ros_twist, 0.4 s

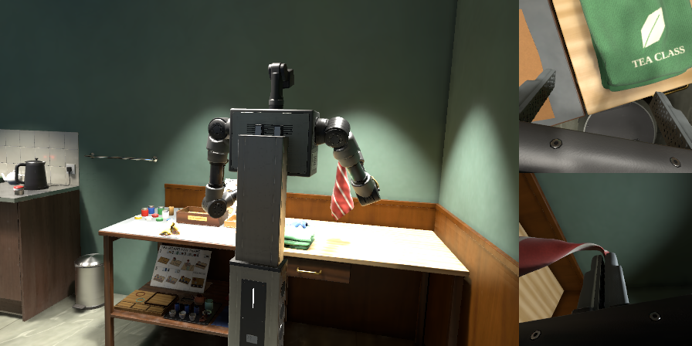R 609 -262 1346, 98 -7 -20, 20 -1 98, 2. L 394 87 1001, 38 -16 -91, -40 -92 0, 104. Base. Camera -1461 -420 1423, 95 30 -12, 31 -95 3

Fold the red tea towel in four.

right_twist: {linear: {x: -0.030, y: 0.152, z: 0.007}, angular: {x: 0.00, y: -0.01, z: 0.32}}
right_gripper: {position: 0.003}
left_twist: {linear: {x: 0.000, y: 0.000, z: 0.000}, angular: {x: 0.00, y: 0.00, z: 0.00}}
left_gripper: {position: 0.104}
cmd_vel: {linear: {x: 0.000, y: 0.000}, angular: {z: 0.000}}
